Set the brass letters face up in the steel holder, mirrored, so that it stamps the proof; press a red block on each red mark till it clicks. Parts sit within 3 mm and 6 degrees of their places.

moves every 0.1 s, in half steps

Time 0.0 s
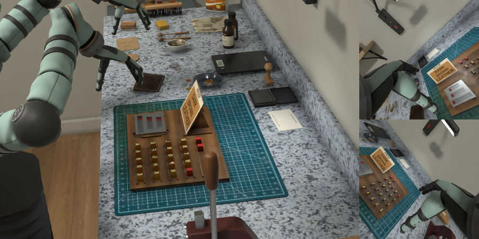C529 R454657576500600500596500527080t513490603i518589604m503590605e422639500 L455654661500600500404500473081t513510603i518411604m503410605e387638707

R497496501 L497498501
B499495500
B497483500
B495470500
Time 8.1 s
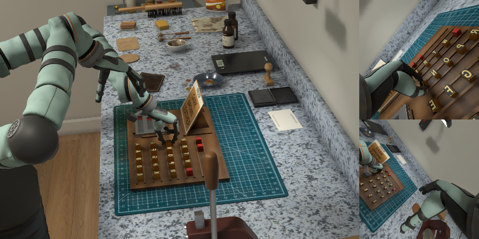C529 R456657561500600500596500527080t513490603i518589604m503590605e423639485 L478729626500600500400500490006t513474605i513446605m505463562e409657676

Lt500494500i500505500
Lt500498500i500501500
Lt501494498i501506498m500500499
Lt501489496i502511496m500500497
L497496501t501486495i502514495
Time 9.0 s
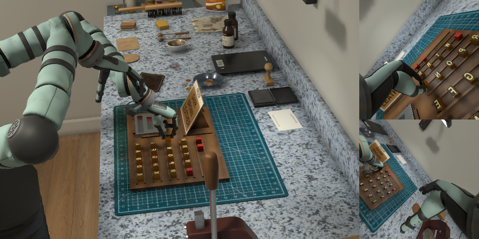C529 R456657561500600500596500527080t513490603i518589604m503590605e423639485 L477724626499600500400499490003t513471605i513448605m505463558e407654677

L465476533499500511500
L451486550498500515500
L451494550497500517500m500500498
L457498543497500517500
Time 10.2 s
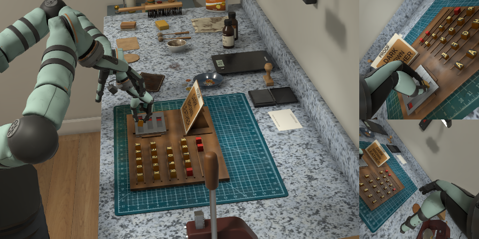C529 R456657561500600500596500527080t513490603i518589604m503590605e423639485 L457722646480598498403480491004t513471604i513448605m506462553e392649695

hold
hold
L496510500
L494522499500502496500
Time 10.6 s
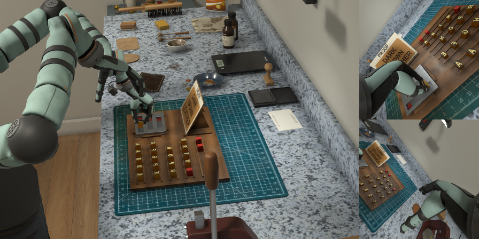C529 R456657561500600500596500527080t513490603i518589604m503590605e423639485 L457723646480598498402480491004t513471604i513448605m506462553e393650695

L496522500
L497512501
L501504498
L501500498501500498500e505496491
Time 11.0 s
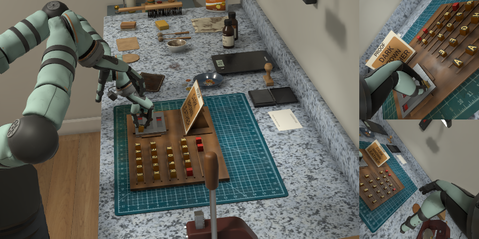C529 R456657561500600500596500527080t513490603i518589604m503590605e423639485 L457726646481598499402481491004t513471604i513448605m506462553e393652695

L498500499501500489500e500498500
L493502496503500479500
L490506497503500474500
L489506499503500474500
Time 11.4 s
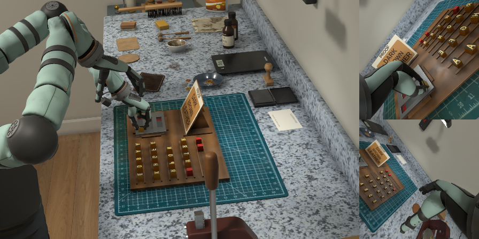C529 R456657561500600500596500527080t513490603i518589604m503590605e423639485 L456728646497600501400497491004t512472604i513448605m506462553e392652697

L491502500501500482500
hold
hold
hold
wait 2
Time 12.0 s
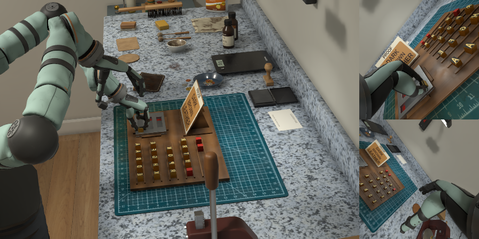C529 R456657561500600500596500527080t513490603i518589604m503590605e423639485 L456728645502600501400502491004t512471604i513448605m506462553e391654698

L498500499
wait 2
Lt502489497i502510497
Lt501496499i501504499
Lt500501500i500499500
Lt500501500i500499500
Lt500502500i500498500
Lt500502500i500498500
Lt500502500i500498500
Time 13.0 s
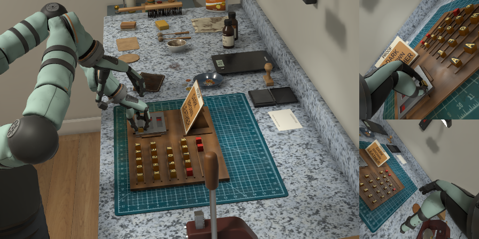C529 R456657561500600500596500527080t513490603i518589604m503590605e423639485 L456728645502600501400502491008t512474605i513445605m506462553e391654698

Lt500502500
Lt501502500i500501500m500501503
L497486501i500501500m500501506
L498476499m500502506
L503472490i500499500m500500504
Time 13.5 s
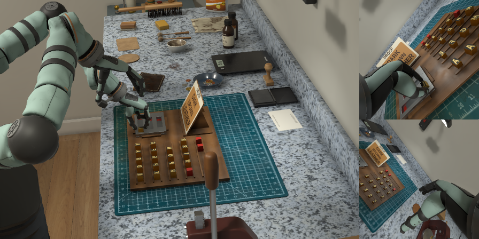C529 R456657561500600500596500527080t513490603i518589604m503590605e423639485 L456726645502600501400502491009t513476605i513445605m506464558e390653698

L509474480m500499503
L519482458499498502500m500499503
L531492437
L536498428499500502500
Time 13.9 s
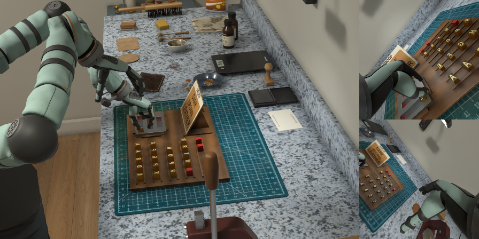C529 R456657561500600500596500527080t513490603i518589604m503590605e423639485 L460723637501600500400501490010t513476605i513444605m506463561e397651691

L532502431499500502500m500500501e550500436
L522502448e536500449
L513500468e522506469
L503498486e512510486
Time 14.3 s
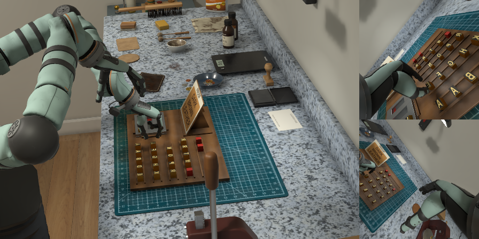C529 R456657561500600500596500527080t513490603i518589604m503590605e423639485 L466724625500600500400500490010t513476605i513444605m506463562e404651681

L499500497
L499498502
hold
hold
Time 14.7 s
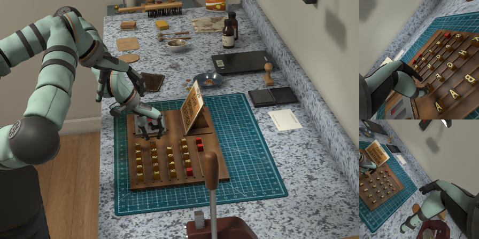C529 R456657561500600500596500527080t513490603i518589604m503590605e424640486 L467724624500600500400500490010t513476605i513444605m506463562e405652680

hold
hold
L496496502
hold
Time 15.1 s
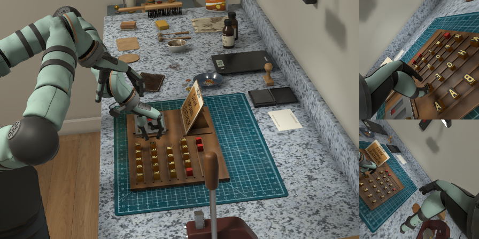C529 R456657561500600500596500527080t513490603i518589604m503590605e424640485 L466724624500600500400500490010t513476605i513444605m506463562e405652681

hold
hold
L497512501500496500500t500503500i500498500
L497528501500494500500
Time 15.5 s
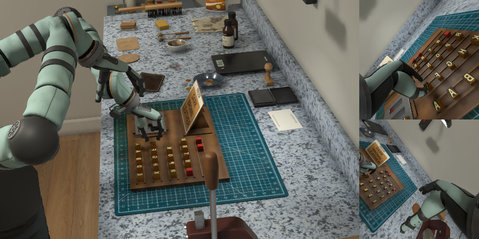C529 R456657561500600500596500527080t513490603i518589604m503590605e424640486 L466726624500600500401500488012t513477605i513443605m506463562e405652680

L498524499
L497512501
L497504501
hold
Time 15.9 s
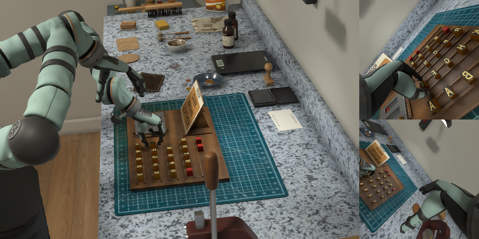C529 R456657561500600500596500527080t513490603i518589604m503590605e424640486 L467729624500600500401500488014t513479605i513442605m506463562e406655680

hold
hold
Lt500496500i500503500
Lt500494500i500505500
Lt500494500i500505500
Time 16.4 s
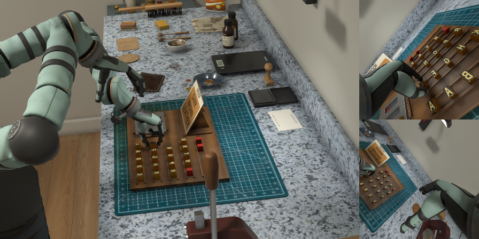C529 R456657561500600500596500527080t513490603i518589604m503590605e424640485 L467729624500600500401500488009t513475605i513445606m506463562e406655680

Lt500495500i500506500
Lt500495500i500506500
Lt500499499i500502499
Lt500494498i501506498
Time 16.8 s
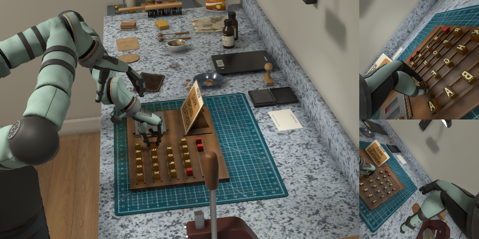C529 R456657561500600500596500527080t513490603i518589604m503590605e424640485 L466729624500600500401500488006t513474605i513448606m506463562e406655680

Lt501489496i502511496m500500497
L497494501t501486495i502513495
L497482501
L496468502t501487496m500500497
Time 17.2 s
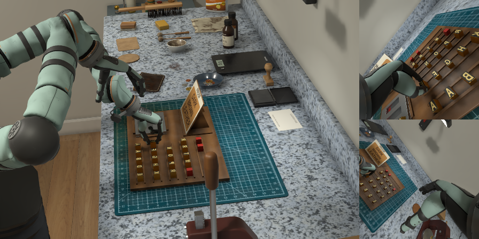C529 R456657561500600500596500527080t513490603i518589604m503590605e424640486 L466727624500600500401500488004t513472604i513449605m506463559e406654680

L494462510501500503500i502513496
L490464522501500507500m500500497
L482476545499502511500
L473488563497502514500m500500498
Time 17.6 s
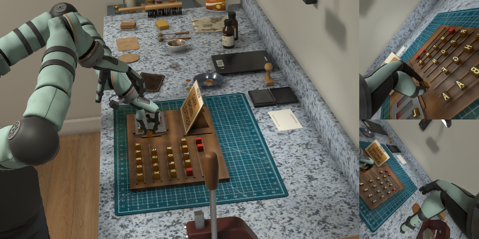C529 R456657561500600500596500527080t513490603i518589604m503590605e424640485 L464721631494600500401494489004t513472604i513449605m506463556e402650684

L477494556497502517500
L483496541498502515500m500500498
L480498548498502515500
L474500561498502515500
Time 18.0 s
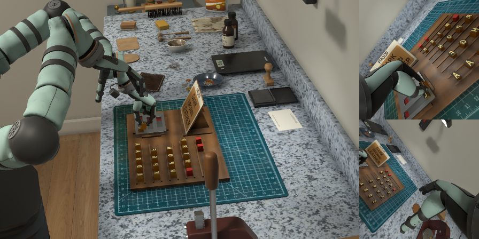C529 R456657561500600500596500527080t513490603i518589604m503590605e424640486 L459721643482598498402482490004t513472604i513449605m506463554e396650692

L477502553499500511500m500499498e475498525
L482500536e482496515
L490498517
hold
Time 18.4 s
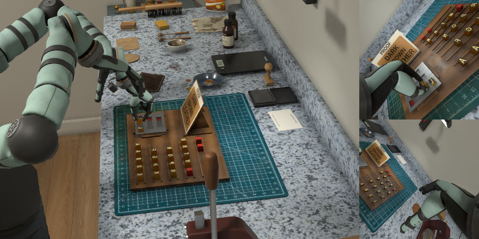C529 R455657561500600500596500527080t513490603i518589604m503590605e423639485 L456722649479598497403479490004t513472604i513449605m506462553e391650697

hold
hold
hold
hold
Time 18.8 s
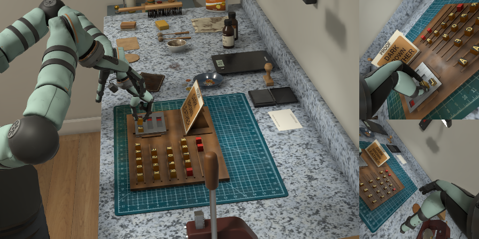C529 R456657561500600500596500527080t513490603i518589604m503590605e424639485 L457722649479598498403479490004t513472604i513449605m506462553e391650697

L496508500502500497500
L497520498504500493500
L497520498
L498512499
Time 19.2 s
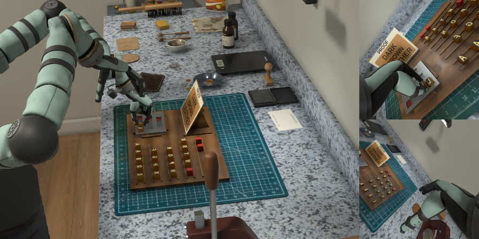C529 R456657561500600500596500527080t513490603i518589604m503590605e424639485 L456726649482598499402482490004t513472604i513449605m506462553e392651697

L501504498
L501500498501500498500
L498500499501500489500
L492502498503500479500
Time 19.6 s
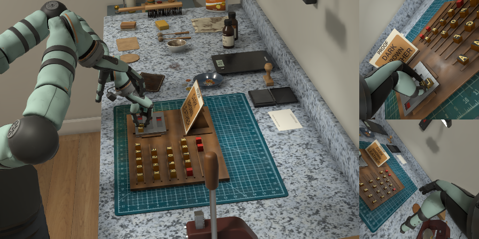C529 R456657561500600500596500527080t513490603i518589604m503590605e424639485 L457727649487599500401487490005t513473604i513449605m506462552e392652697

L489504499504500472500
L490506497503500474500
L492502498501500482500
hold
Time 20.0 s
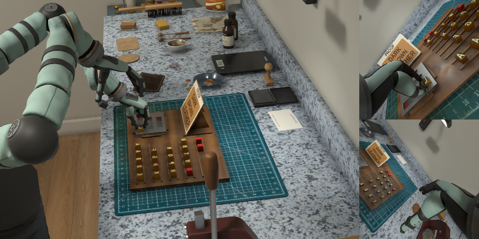C529 R456657561500600500596500527080t513490603i518589604m503590605e424639485 L456728649503600502401503490004t513472604i513449605m506462552e389655700

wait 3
Lt501490497i502510497
Lt500497499i500503499
Lt500501500i500499500
Lt500501500i500499500
Lt500502500i500499500
Lt500502500i500498500
Lt500503500
Lt500502500i500498500
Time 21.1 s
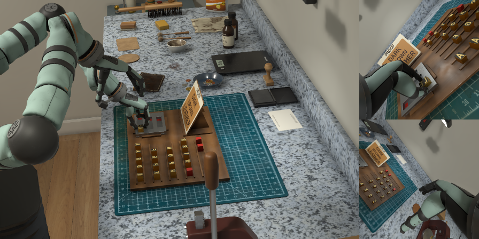C529 R456657561500600500596500527080t513490603i518589604m503590605e424639485 L456728648503600502401503490010t512476604i513446606m506462552e389655700

Lm500502503
Lm500501505
L498496499
L498486499m499500504
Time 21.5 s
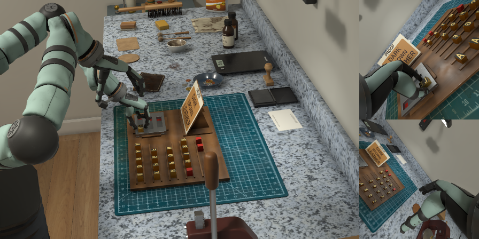C529 R456657561500600500596500527080t513490603i518589604m503590605e424639485 L456728648503600502401503490010t512477604i513445606m506463557e389655700

L498476499
L498472492
L497474477499500502500m500500502
L497484452
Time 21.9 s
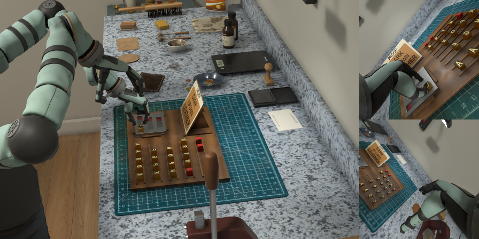C529 R456657561500600500596500527080t513490603i518589604m503590605e424639485 L456723645502600501401503490010t512477604i513444606m505463559e389652699

L498492435499500502500m500500502
L497496448499500502500m500500502
L498496467499500502500
L497500457498500503500m500500502
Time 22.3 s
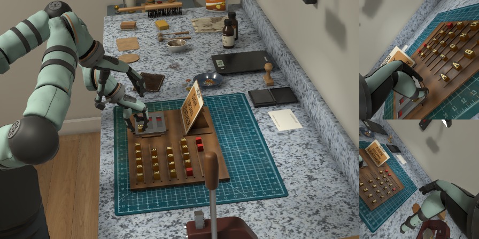C529 R456657561500600500596500527080t513490603i518589604m503590605e424639485 L456723634501600501401501489010t512477604i513444606m505463561e396651692

L496502438e537494455
L496502442
L498500462
L498500483
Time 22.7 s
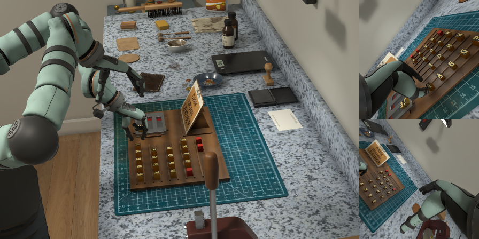C529 R456657561500600500596500527080t513490603i518589604m503590605e424639485 L455724623500600501401500490010t512477604i513444606m505464562e402650684

hold
hold
hold
hold
hold
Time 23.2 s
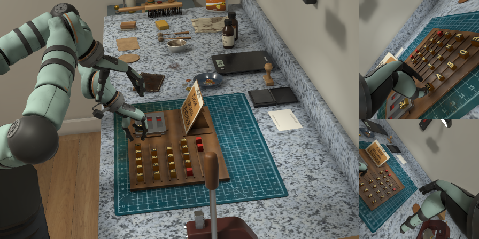C529 R456657561500600500596500527080t513490603i518589604m503590605e423639485 L455724623500600500401500490010t512477604i513444606m505464562e402650683

L498498499
hold
hold
hold
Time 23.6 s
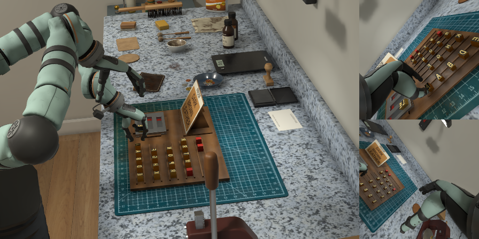C529 R456657561500600500596500527080t513490603i518589604m503590605e423639485 L455724623500600500401500490010t512477604i513444606m505464562e403650683

L499512502500498500500t501502500i500498499
L499528502500496500500
L497524501i500498500
L497512501t500501500
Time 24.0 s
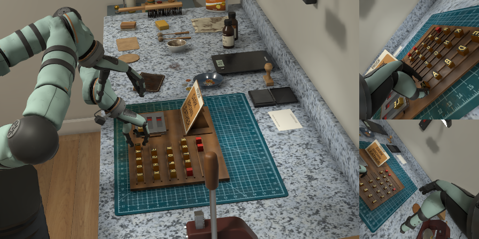C529 R456657561500600500596500527080t513490603i518589604m503590605e423639485 L456729623500600500401500488013t513478604i513442605m505463563e404653683

L497504501
hold
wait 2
Lt500497500i500503500
Lt500495500i500506500
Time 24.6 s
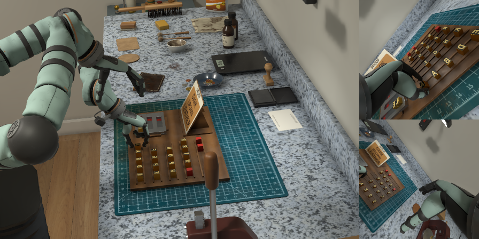C529 R456657561500600500596500527080t513490603i518589604m503590605e423639485 L455729623500600500401500488013t513478604i513443606m505463563e404654683

hold
Lt500496500i500506500
Lt499496500i500506500
Lt499500500i500502499
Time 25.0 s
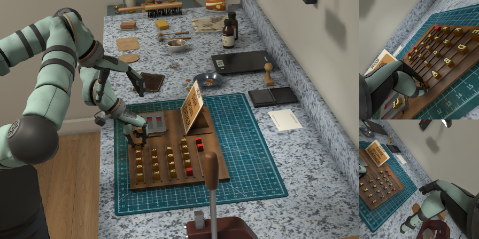C529 R456657561500600500596500527080t513490603i518589604m503590605e423639485 L456729623500600500401500488006t513474605i513448606m505463563e404654683

Lt500495499i501506498m500500499
Lt501490497i502511496m500500497
L497496501t502486495i502513495
L497482501m500500497
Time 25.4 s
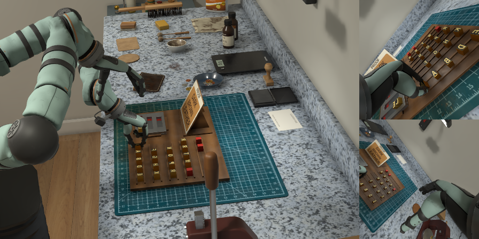C529 R456657561500600500596500527080t513490603i518589604m503590605e423639485 L456729623500600500401500488004t513474604i513450605m505463560e404654683

L498466503t502486495i502513495m500500497
L499462511499500502500
L499464522499500506500m500500497
L498476547499502511500t501487496
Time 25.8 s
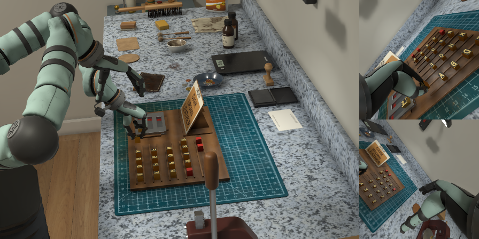C529 R456657561500600500596500527080t513490603i518589604m503590605e423639485 L456722626498600500401498488004t513473604i513450605m505463557e401649685

L500488569498502515500
L502494570497502517500m500500498
L499496562498502515500
L500498564498500515500
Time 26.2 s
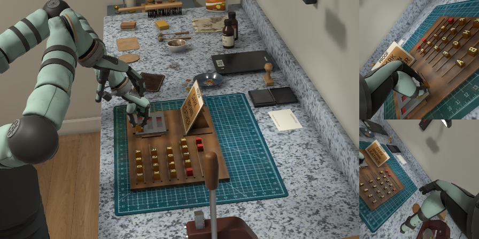C529 R456657562500600500596500527080t513490603i518589604m503590605e423639485 L456721640486599499402486490004t513473604i513450605m505463555e394650693

L501500572498500515500t501486496m500500498
L500502557
L498500536
L498498520
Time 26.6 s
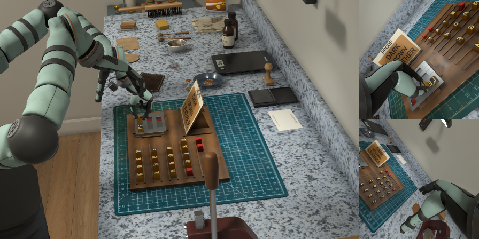C529 R456657561500600500596500527080t513490603i518589604m503590605e423639485 L456722652479598498403479490004t513473604i513450605m505463553e389651699

hold
hold
hold
hold
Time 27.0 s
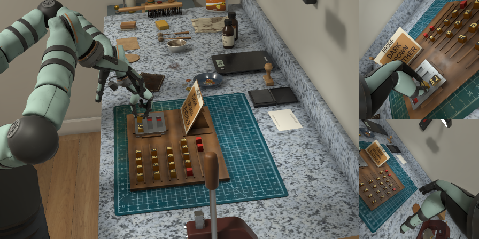C529 R456657561500600500596500527080t513490603i518589604m503590605e423639485 L456722653479598498403479490004t513473604i513450605m505463553e389652699

L497510498503500499500
L497522498503498499500
L498520499
L498510499
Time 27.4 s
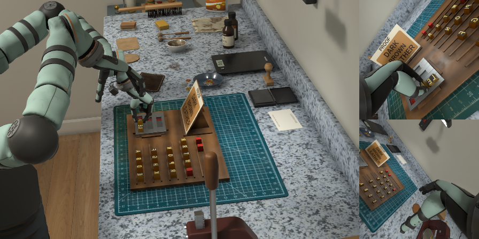C529 R456657561500600500596500527080t513490603i518589604m503590605e423639485 L456726653480598499403480489004t513473604i513450605m505463553e390653699

L501504498
L503500499501500498500
L498500499501500489500e501498498
L492502498503500479500
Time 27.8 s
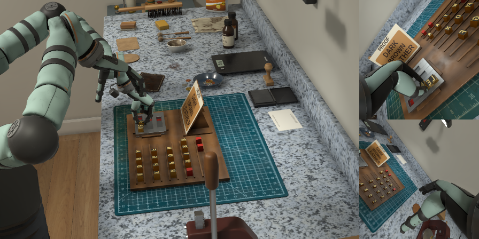C529 R456657561500600500596500527080t513490603i518589604m503590605e423639485 L457727652483599500402483489004t513473604i513450605m505463553e390653699

L490504497504500472500
L489506496503500474500
L492504498500500484500
hold
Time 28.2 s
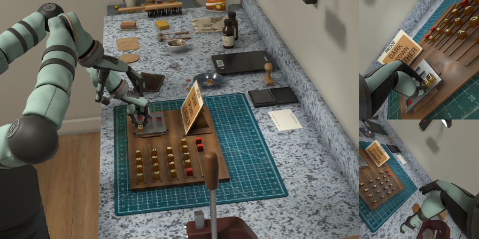C529 R456657561500600500596500527080t513490603i518589604m503590605e424639485 L456728652500600501401500489004t513473604i513450605m505463553e388655702

L498498499501500498500
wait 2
Lt502490497i502510497
Lt501496499i501503499
Lt500501500i500499500
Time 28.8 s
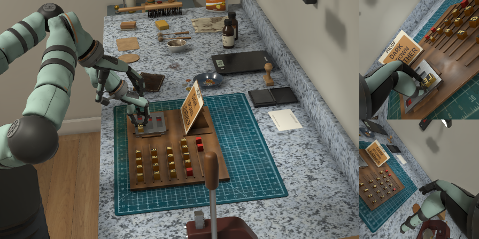C529 R456657561500600500596500527080t513490603i518589604m503590605e424639485 L456728652501600502401501489006t513474604i513449605m505463553e388655702

Lt500501500
Lt500502500i500499500
Lt500502500i500498500
Lt500502500
hold
L497494501i499498500m500501502
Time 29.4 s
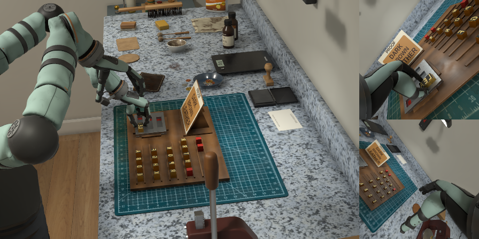C529 R456657561500600500596500527080t513490603i518589604m503590605e423639485 L456728652500600502401501489010t512477604i513446605m505463553e388656702

L497486501m500501506
L499476497
L503474490
L512476484m500500502
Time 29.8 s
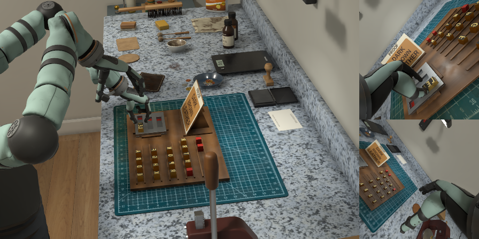C529 R456657561500600500596500527080t513490603i518589604m503590605e423639485 L457724650501600501401501489010t512477604i512445605m505464559e387654701

L528482463m500500502
L543490444
L555496432500502500500m500500502
L559496425498502499500
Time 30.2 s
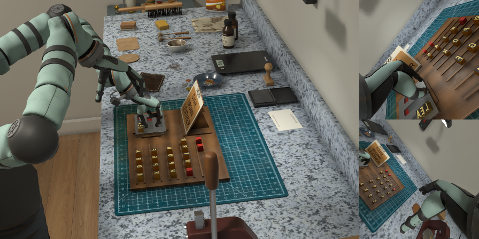C529 R456657561500600500596500527080t513490603i518589604m503590605e424639485 L467723638500600501401500489010t512477604i512445605m506464561e397654692

L561496422e559506425
L561496422498500499500m500499501e558512418
L560496423e550520420
L559498425e544524419
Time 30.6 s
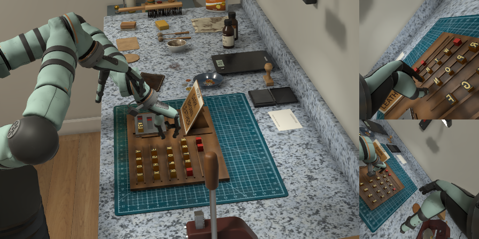C529 R456657561500600500596500527080t513490603i518589604m503590605e424639485 L481723620499600501401499489010t512477604i512445605m506464562e409656675

L556498430499502497500
L547504437
L536502454
L522502473
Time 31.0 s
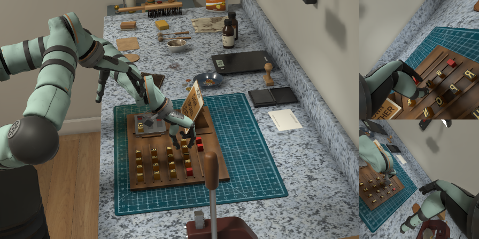C529 R456657561500600500596500527080t513490603i518589604m503590605e423639485 L490724608499600500400499490010t512477604i512445605m506464562e415661659

L508500491
hold
hold
L497496501
